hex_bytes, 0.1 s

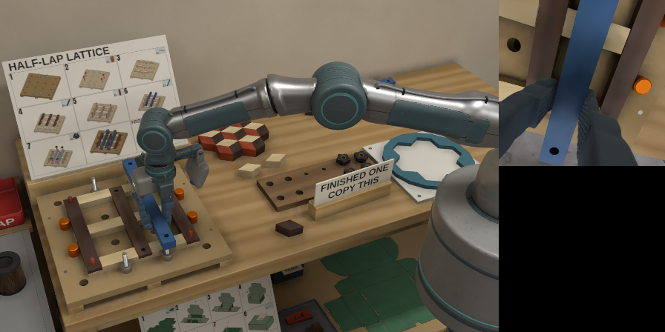R -174 981 1081, 0 100 1, 91 0 42, 29. Base. Camera 1077, 1 60 80, 100 -2 0

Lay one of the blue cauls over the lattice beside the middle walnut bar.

80180081C800800800FFF800800800
